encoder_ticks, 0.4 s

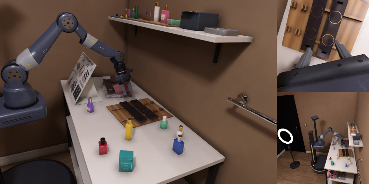R joints 11 51 69 -24 48 65, 633 -175 123, 18 -34 -92, -87 -48 1, 66. Torso joints 499. Base. Camera 8 -1103 605, 56 73 -40, 81 -58 7
2170,2632,2833,1777,2589,2784,66,499,0,0,2048

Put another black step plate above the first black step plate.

2187,2722,2715,1736,2736,3091,66,499,0,0,2048
